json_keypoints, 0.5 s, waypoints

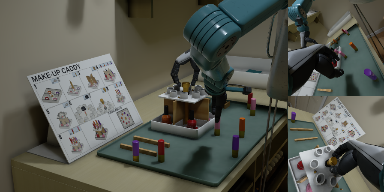R 457 -1 177, 1 0 -100, 90 43 0, 33, tips 10 22 124, 25 70 125, 7 71 126. L 274 142 129, 12 -17 -98, -42 88 -20, 32, tips 15 -23 124, 24 -70 125, 6 -70 125. Base. Camera -209 1301 562, 52 -80 -28, -84 -54 -2
{"right": {"points": [456.4, -0.8, 296.8, 433.0, -12.5, 176.7, 481.1, 10.7, 176.9], "thumb": [9.9, 22.4, 123.7], "index": [24.5, 70.3, 125.2], "middle": [6.5, 71.3, 125.9]}, "left": {"points": [259.4, 162.2, 246.1, 262.8, 165.1, 123.4, 284.7, 118.9, 134.0], "thumb": [15.3, -23.1, 124.2], "index": [23.9, -70.1, 125.2], "middle": [6.0, -70.4, 125.4]}, "base": [0.0, 0.0, 0.000]}

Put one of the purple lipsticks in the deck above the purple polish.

{"right": {"points": [407.4, -0.1, 327.7, 384.4, -16.4, 207.7, 429.9, 16.7, 207.7], "thumb": [14.8, 21.5, 123.9], "index": [23.5, 72.3, 125.2], "middle": [6.5, 72.4, 124.9]}, "left": {"points": [201.7, 158.2, 218.9, 192.8, 182.7, 98.9, 210.6, 133.4, 98.9], "thumb": [15.5, -23.2, 124.5], "middle": [6.0, -70.6, 125.5]}}
